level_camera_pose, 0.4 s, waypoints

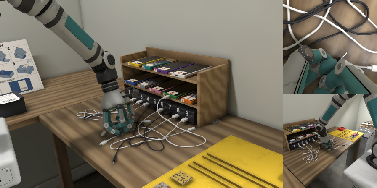R -96 454 872, 22 93 -31, -97 19 -12, 13, tips 0 -6 137, -21 7 91, 14 19 135, 14 4 115, 10 -8 117. Base. Camera 459, -2 34 94, 100 7 0
R476613468522593469403519488013t500500500i500500500m500500500r500500500l500500500 B500500500

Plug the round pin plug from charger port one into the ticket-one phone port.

R474609470522591466403516480039t500468504i500500501m505508510r497485486l506513483
